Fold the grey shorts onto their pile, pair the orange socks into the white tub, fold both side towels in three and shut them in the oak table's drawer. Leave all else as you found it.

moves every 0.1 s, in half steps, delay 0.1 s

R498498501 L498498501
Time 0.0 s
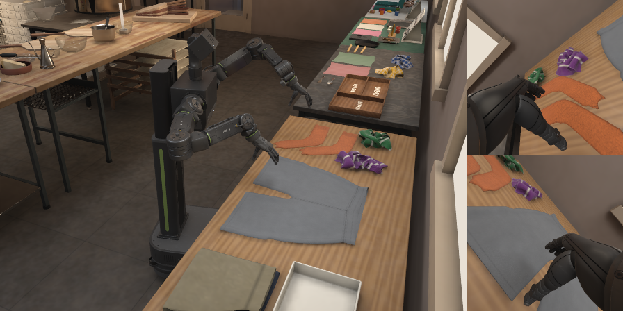C529 R536721636500600500598500481081t513490603i518589604m503590605r489590602l476588586e449684600 L588697731500600500402500519081t513510603i518411604m503410605r489410602l476412586e536647806

R498494501 L498494501
R498482501e503486501 L497484502e502486499
R497466502e503470501 L497468502e500468500
R498450504e503456501 L498450504e500454500
R498438504e504452499 L498436504e499448498
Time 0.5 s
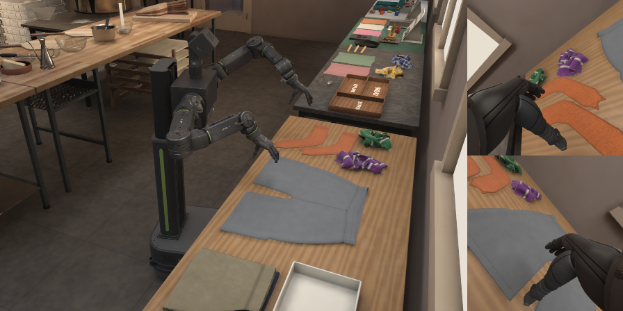C529 R536717635500600500598500481081t513490603i518589604m503590605r489590602l476588586e449682600 L588693731500600500402500519081t513510603i518411604m503410605r489410602l476412586e536645806

R499438503e504452499 L499438503e499448498
R498444501e504454499 L498444501e501450497
R498450501e503454501 L498452501e502452499
R498452501e502454499 L498452501e502452499
R498450501e503452501 L498452501e502452499
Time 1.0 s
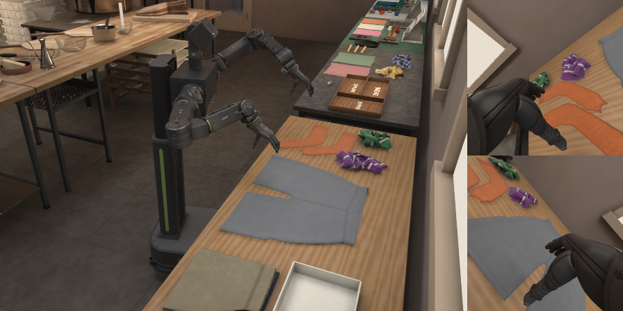C529 R536705636500600500598501481081t513490603i518589604m503590605r489590602l476588586e449671600 L588681731500600500402500519081t513510603i518411604m503410605r489410602l476412586e536633806

R498448501e503452501 L497450502e502452499
R498450501e503452501 L497450502e502452499
R497456502e503452501 L498456504e503454501
R498466504e500458500 L499468503e504460499
L499482503
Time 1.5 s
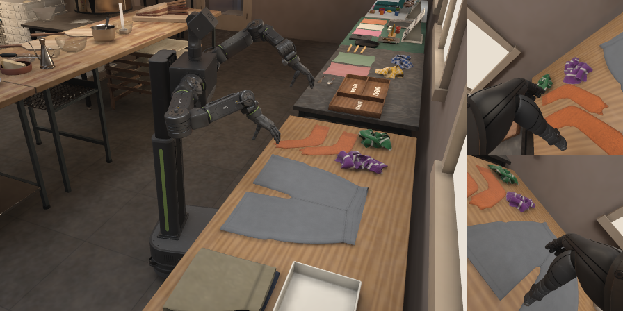C529 R536695635500600500598500481081t513490603i518589604m503590605r489590602l476588586e449660600 L588671731500600500402500519081t513510603i518411604m503410605r489410602l476412586e536622806

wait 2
R498498501
hold
L497498502
R494492495499504498500
R484474473494516495500
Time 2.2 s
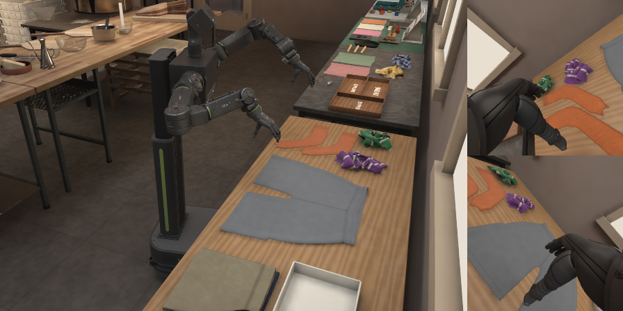C529 R536693636500600500598500481081t513490603i518589604m503590605r489590602l476588586e449657600 L588669731500600500402500519081t513510603i518411604m503410605r489410602l476412586e536619806

R475454449489528491500
R467440435486538487500
R465436432486540487500
R465438432486540487500
R467438431486540487500
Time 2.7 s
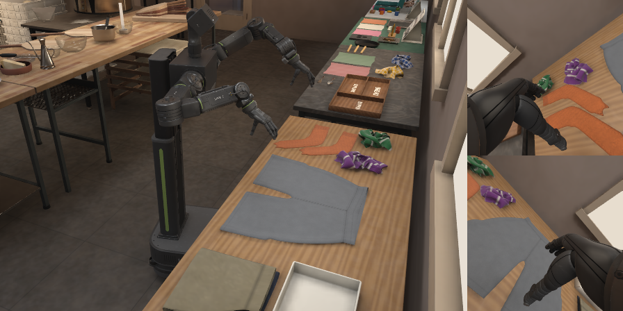C529 R531685625506600493592492462081t513490603i518589604m503590605r489590602l476588586e440648601 L588669731500600500402500519081t513510603i518411604m503410605r489410602l476412586e536619806

R467438431486540487500e461454517
R467438431486540487500e461442522
R465438432485540489500e465432527
R466438433485540489500e470426530
R466438433485540489500e473422535
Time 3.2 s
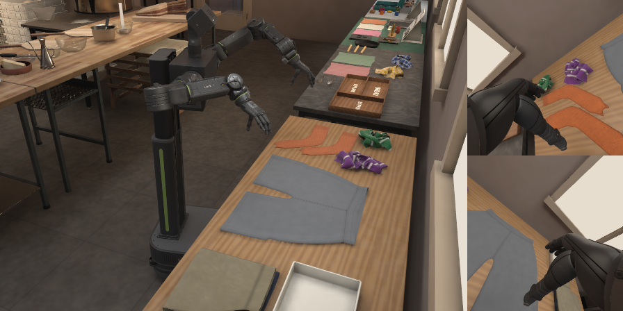C529 R524671609511598481575479438081t513490603i518589604m503590605r489590602l476588586e430636605 L588670731500600500402500519081t513510603i518411604m503410605r489410602l476412586e536620806

R468438432485540486500e478416542
R468438432485540486500e484414547
R468438432486540487500e492412552
R468436432486540487500e499414554
R468436432485540489500e506422551
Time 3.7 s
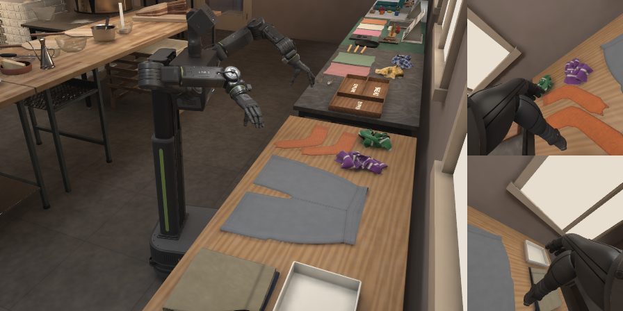C529 R518658593512594467551466421081t513490603i518589604m503590605r489590602l476588586e425618615 L588670731500600500402500519081t513510603i518411604m503410605r489410602l476412586e536619806

R469436434484540487500e511440541
R468438432484540487500e517446539
R468438432485540486500e522452536
R470444438488536489500e523462526
R480462460491524494500
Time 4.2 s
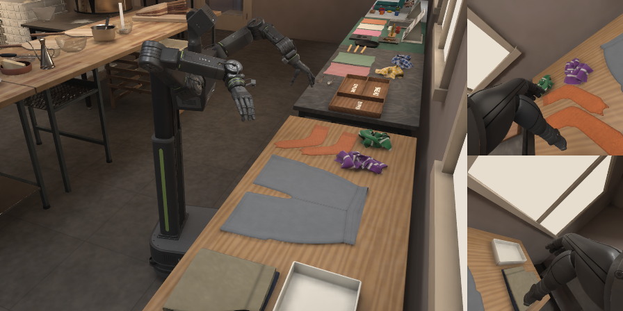C529 R511645577509589454522454414081t513490603i518589604m503590605r489590602l476588586e427604624 L588670731500600500402500519081t513510603i518411604m503410605r489410602l476412586e536620806

R490482482495512496500
hold
hold
hold
hold
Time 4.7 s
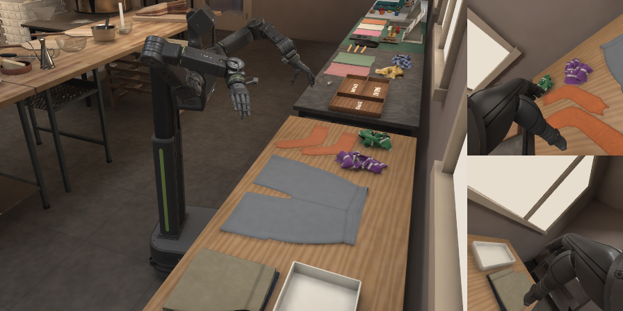C529 R509640572506587450511450414081t513490603i518589604m503590605r489590602l476588586e428601626 L588669731500600500402500519081t513510603i518411604m503410605r489410602l476412586e536619806

hold
R496498505
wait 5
L499500506497500499500
L502502513492498503500e501518516
L507506524486494505500e503536532
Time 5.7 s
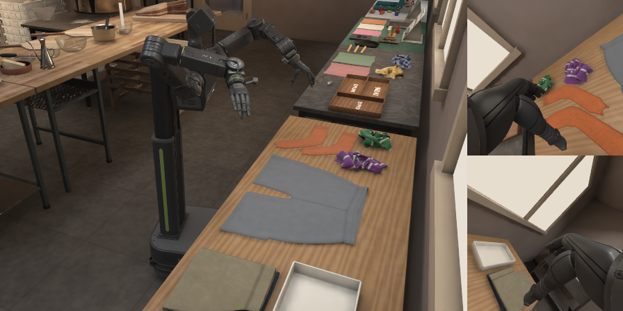C529 R508640572506587450511450414081t513490603i518589604m503590605r489590602l476588586e428601626 L588670731500600500402500519081t513510603i518411604m503410605r489410602l476412586e536620806

R498496504 L514510541478488508500e502556549
L520514561474484508500e498572567
L527518588468476507500e484586586
L531524619466468507500e469596596
L532528655467460505500e447602607
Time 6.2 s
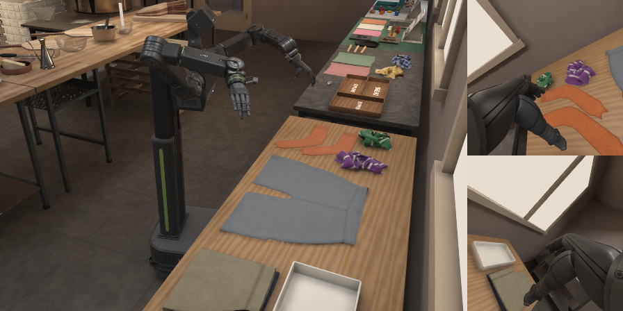C529 R508640572506587450511450414081t513490603i518589604m503590605r489590602l476588586e428601626 L590671738496599487401498512081t513510603i518411604m503410605r489410602l476412586e536631818

L528534692471452503500e421606615
L516538732477442501500e394596617
Re503500498 L496540765484432499500e367574611
Re502502499 L467534787494424499500e343544601
L436518794505422497500
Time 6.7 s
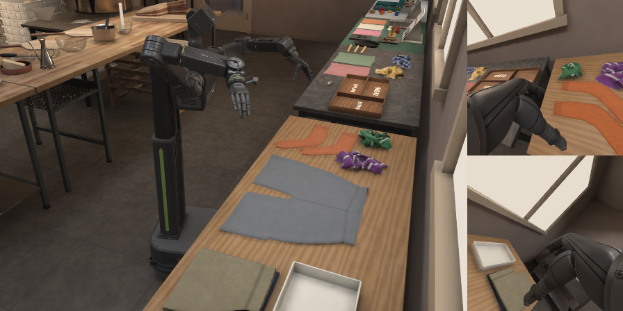C529 R509640572506587450511450414081t513490603i518589604m503590605r489590602l476588586e428601626 L597679781504593463404494474081t513510603i518411604m503410605r489410602l476412586e517653843

Re504500499 L409494784518424495500e327470563
L392460759530428494500e335432539
L386424722542436493500e354396513
L394388675550446492500e383370488
L411366622556458493500e411356466
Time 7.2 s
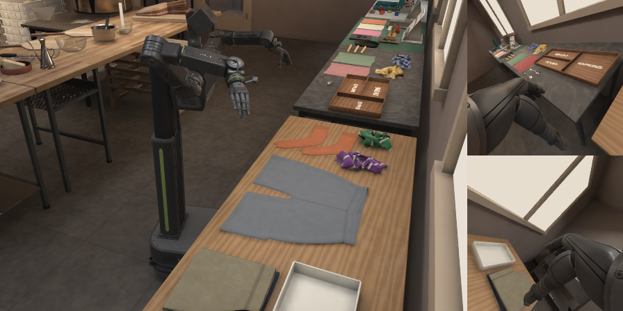C529 R508640573506586450511450414081t513490603i518589604m503590605r489590602l476588586e428602626 L579677842525595483432505426081t513510603i518411604m503410605r489410602l476412586e480645856

L437360568557470495500e443352449
L463370521553482495500e471358437
L487392485545492498500e495374433
L506420462536498499500e512392433
L516446453527502501500e523414438
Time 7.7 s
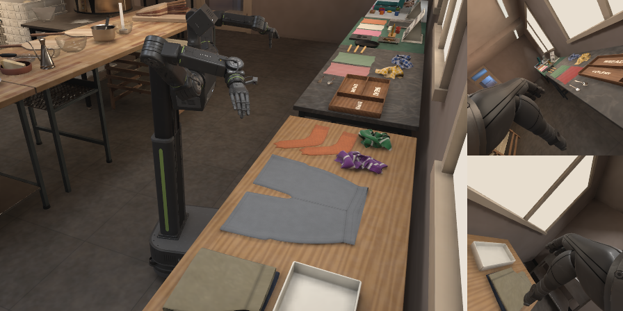C529 R508640572506586450511450414081t513490603i518589604m503590605r489590602l476588586e428601626 L567649859529592527451539422081t513510603i518411604m503410605r489410602l476412586e468615846

L518468451520502501500e524434447
L514482461513504501500e520454459
L509490474e513472474
L504494488
hold
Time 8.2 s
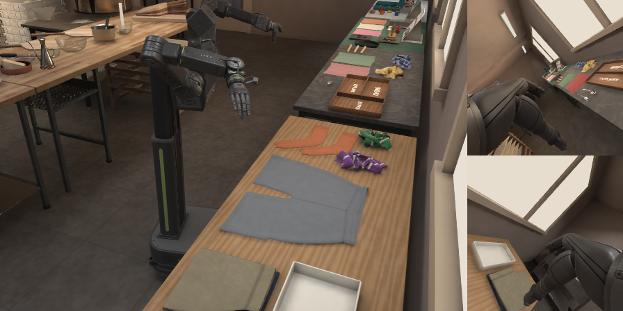C529 R509640572506586450511450414081t513490603i518589604m503590605r489590602l476588586e428602626 L570641850529587540449550429081t513510603i518411604m503410605r489410602l476412586e472600835

L497498499502500499500
hold
hold
L498500501
L498504504498500501500
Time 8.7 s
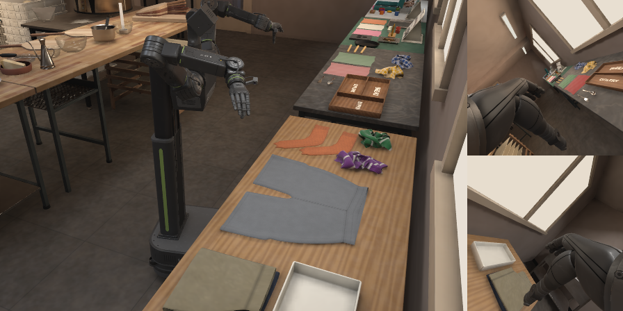C529 R508640572506586450511450414081t513490603i518589604m503590605r489590602l476588586e428602626 L570640850529586541449550430081t513510603i518411604m503410605r489410602l476412586e473600834

L496514512496502505500
L494532526491506511500e496532529
L496554539486510519500e495556549
L500584546481518525500e499580566
L508612543477526530500e507600570
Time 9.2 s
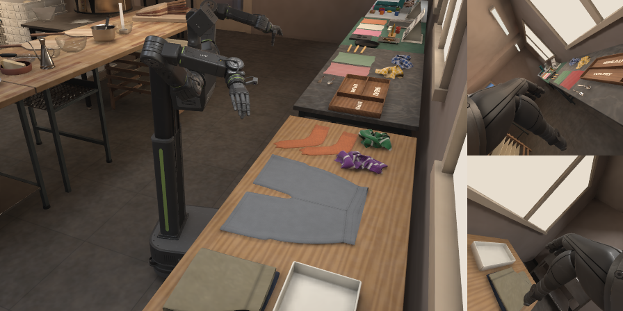C529 R508640572506587450511450414081t513490603i518589604m503590605r489590602l476588586e428602626 L570647854524591535443542429081t513510603i518411604m503410605r489410602l476412586e472604838

L519640528475538534500e518624572
L536662502476552536500e536644567
L556674464479568536500e557654555
L575678422482582534500e579664538
L594672375489596527500e605658515
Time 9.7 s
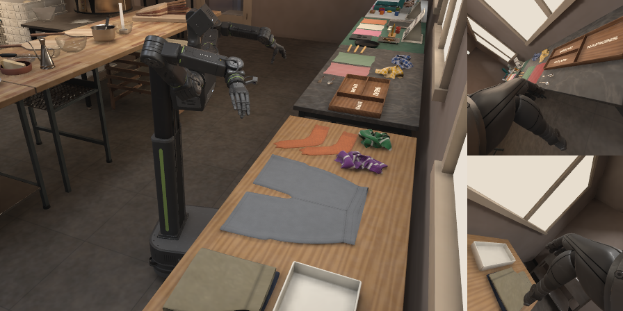C529 R508640573506586450511450414081t513490603i518589604m503590605r489590602l476588586e428602626 L576680855506599512413512451081t513510603i518411604m503410605r489410602l476412586e478631853

L607654331495606518500e626648489
L612628296503614508500e636624462
L608596273512616499500e642600439
L599562259518616488500e644570420
L586534261522610480500e635546410
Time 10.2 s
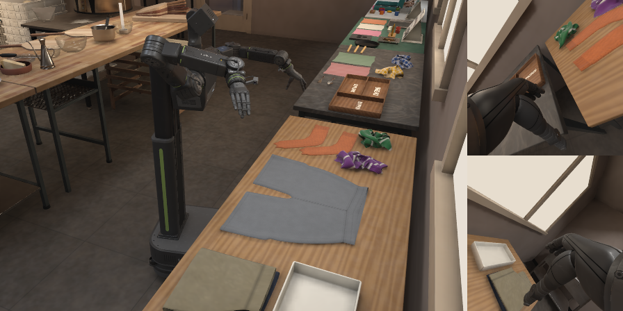C529 R509640573506586450511450414081t513490603i518589604m503590605r489590602l476588586e428601626 L600710815503599510405500530081t513510603i518411604m503410605r489410602l476412586e504662850

L570512274526600475500e620524406
L554496300527588472500e602508408
L537486331525574473500e581498417
L524484369520558476500e560494432
L514484410513540484500e541496450
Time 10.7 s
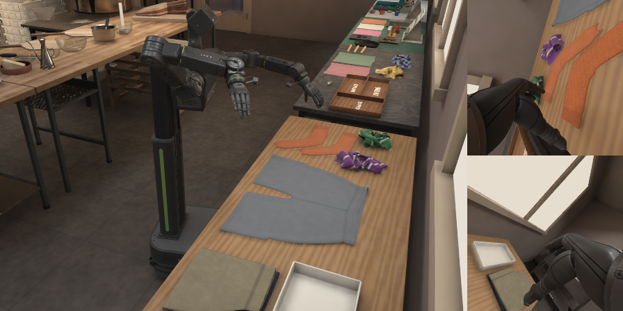C529 R509640572506586450511450414081t513490603i518589604m503590605r489590602l476588586e428602626 L614712770530594518447501585081t513510603i518411604m503410605r489410602l476412586e530668830

L508490451508522490500e521494474
L502496482502510496500
hold
hold
hold
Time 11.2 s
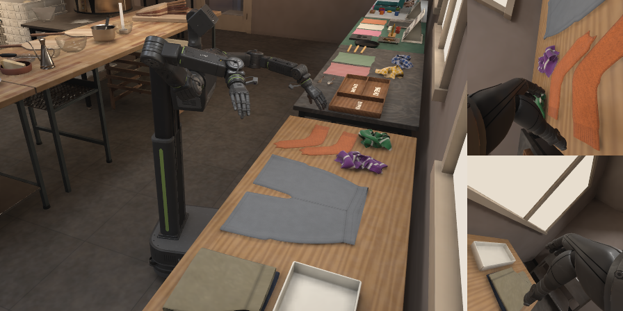C529 R508640572506587450511450414081t513490603i518589604m503590605r489590602l476588586e428602626 L616710761538591517459500591081t513510603i518411604m503410605r489410602l476412586e535667823

hold
hold
hold
L496498501
hold
L497498502
L497498502
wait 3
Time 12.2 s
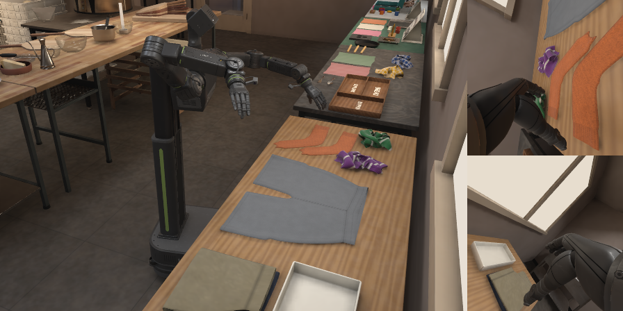C529 R509640572506587450511450414081t513490603i518589604m503590605r489590602l476588586e428602626 L616710761538591517459500591081t513510603i518411604m503410605r489410602l476412586e535667824

R496504501501500502500
R494518499507498503500
R493542497515494507500e496522476
R494570499525490512500e493542461
R498600504535482515500e494562449
R505628514542474519500e495580440
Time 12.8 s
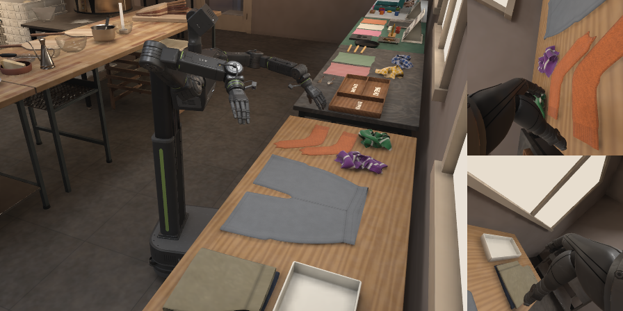C529 R508648572504591459516459410081t513490603i518589604m503590605r489590602l476588586e427605623 L616710761538591517459500591081t513510603i518411604m503410605r489410602l476412586e535666824

R519648531549464522500e502598433
R534664557556452525500e513616428
R553672587560438524500e531632428
R573672624561422521500e548644433
R592662662559406518500e571650441
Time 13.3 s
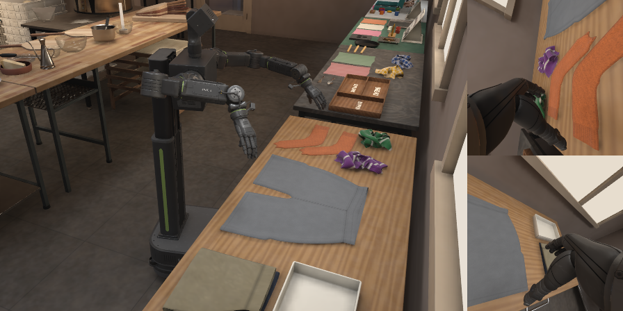C529 R514683584494600498551501414081t513490603i518589604m503590605r489590602l476588586e428627609 L616710761538591517459500591081t513510603i518411604m503410605r489410602l476412586e535666824

R604644700555392513500e599650454
R608618734551380504500e622646469
R604588764547372497500e646632490
R590556783540364487500e663614511
R571528794532360480500e677590531
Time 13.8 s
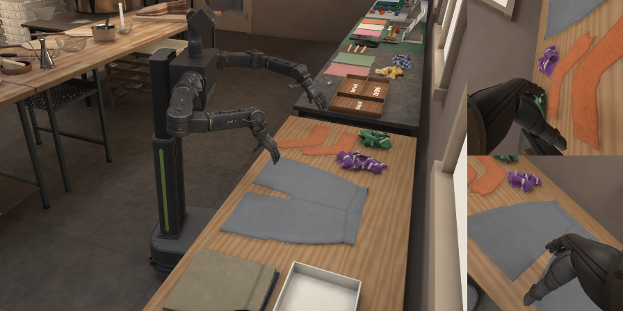C529 R536711632475594524595528488081t513490603i518589604m503590605r489590602l476588586e450659600 L616710761538591517459500591081t513510603i518411604m503410605r489410602l476412586e535666824

R544506793528360474500e682566552
R516490785523362470500e681540569
R488478768518366466500e673518585
R463476742512372465500e661496596
R445478713509380464500e642484604
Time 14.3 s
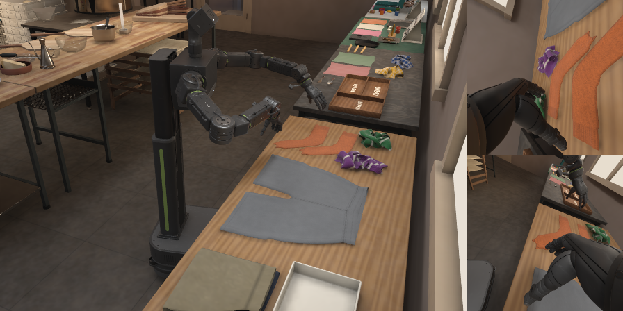C529 R543712693475596511558506581081t513490603i518589604m503590605r489590602l476588586e489672611 L616710761538591517459500591081t513510603i518411604m503410605r489410602l476412586e535666824

R432484680507390468500e622470603
R428490649505402472500e601466601
R429496619503414476500e581464593
R435500593502428479500e562466583
R444504567500442483500e546472570
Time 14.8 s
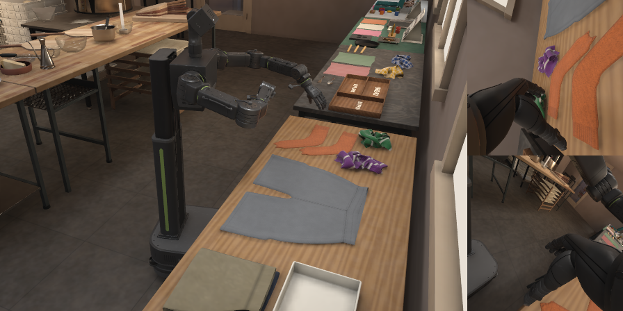C529 R530709728492600501484498599081t513490603i518589604m503590605r489590602l476588586e515666633 L616710762538591517459500591081t513510603i518411604m503410605r489410602l476412586e535666824

R457504547501458487500e531480552
R470502528500472493500e519486535
R482500512e510492518
R492500503
hold
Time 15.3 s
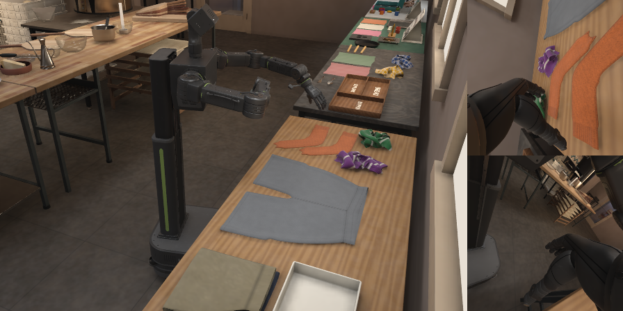C529 R523710737500600500459500591081t513490603i518589604m503590605r489590602l476588586e522661644 L616711762538591517459500591081t513510603i518411604m503410605r489410602l476412586e535666824

R499498498502500499500
hold
hold
R496500498 B501501496
B504504488
B508508477
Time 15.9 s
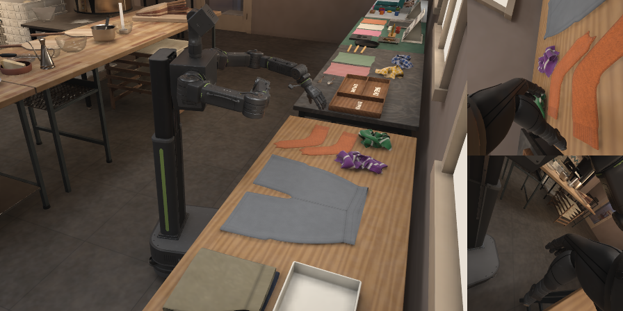C529 R523710737500600500459500591081t513490603i518589604m503590605r489590602l476588586e522661644 L616710762538591517459500591081t513510603i518411604m503410605r489410602l476412586e535666824

B512511466
B516515456
B519518447
B522520438
B525521431
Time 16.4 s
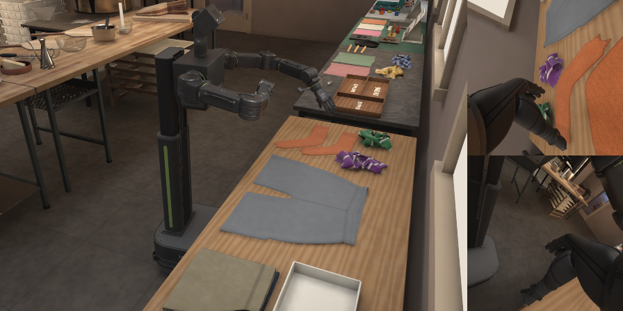C529 R531710731500600500472500596081t513490603i518589604m503590605r489590602l476588586e518661639 L627710743540591512472500596081t513510603i518411604m503410605r489410602l476412586e555666816

B527523426
B528525422
B529525419
B530525418
B530525419
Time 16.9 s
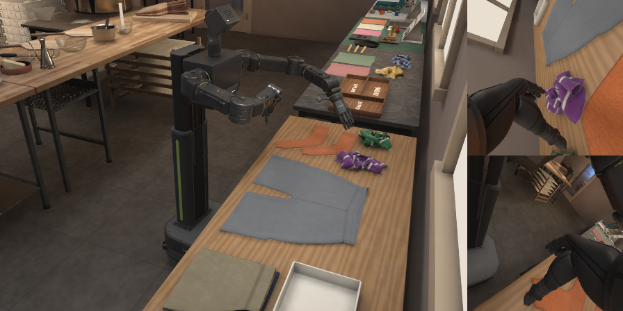C529 R544710718500600500496500600081t513490603i518589604m503590605r489590602l476588586e507661631 L639711706542591502496500600081t513510603i518411604m503410605r489410602l476412586e590666791

B529525422
B527524426
B525522431
L497496502499500498500 B522520437
L496496501 B519517445
